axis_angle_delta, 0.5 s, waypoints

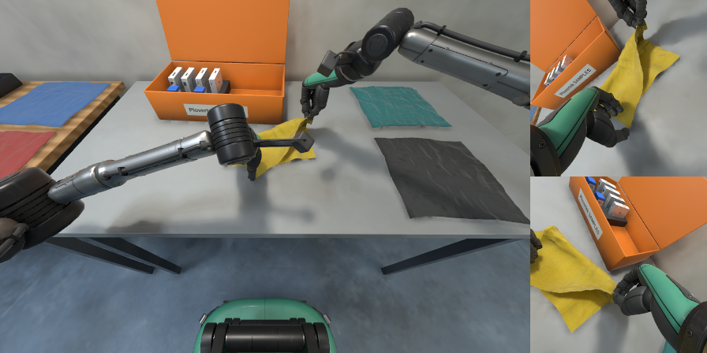R 618 -124 82, -2 0 -100, 84 55 -2, 0, tips 15 46 121, 18 58 125, 4 55 124, -12 51 122, -28 53 109. L 482 31 20, 0 1 -100, -100 0 0, 32, tips 15 -23 124, 21 -71 125, 4 -70 125, -13 -71 121, -28 -73 109. Base. Head 0 38. Camera 197 0 369, 60 0 -80, 0 -100 0

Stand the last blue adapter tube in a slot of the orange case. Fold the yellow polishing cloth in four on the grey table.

right position: 0.0 0.0 0.0; thumb: 0.5 2.3 -1.3; index: 0.2 -1.8 -0.8; middle: 0.0 -0.7 -0.3; ring: 0.0 0.0 0.0; little: 0.0 0.0 0.0
left position: 0.0 0.1 -0.8; rotation: 0.02 -0.95 0.31 0.1; gripper: 3.2; thumb: 0.0 0.0 0.0; index: 0.0 0.0 0.0; middle: 0.0 0.0 0.0; ring: 0.0 0.0 0.0; little: 0.0 0.0 0.0
base: 0.0 0.0 0.0
head: 0.1 0.0
